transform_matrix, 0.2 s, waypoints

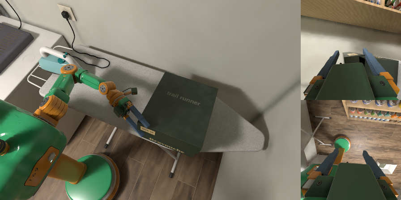R 336 -181 1168, 0 0 -100, 0 -100 0, 80. L 386 259 1032, 90 -42 -13, -22 -17 -96, 78. Camera 521 52 1722, -21 43 -88, 92 40 -2
right matrix: 1.000 -0.001 -0.001 0.336 -0.001 -1.000 -0.001 -0.181 -0.001 0.001 -1.000 1.168; gripper: 0.080
left matrix: -0.382 -0.217 0.898 0.386 -0.891 -0.173 -0.421 0.259 0.247 -0.961 -0.127 1.032; gripper: 0.078

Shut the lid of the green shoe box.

right matrix: 1.000 -0.001 -0.001 0.337 -0.001 -1.000 -0.002 -0.181 -0.001 0.002 -1.000 1.168
left matrix: -0.381 -0.221 0.898 0.385 -0.901 -0.129 -0.414 0.259 0.207 -0.967 -0.150 1.020
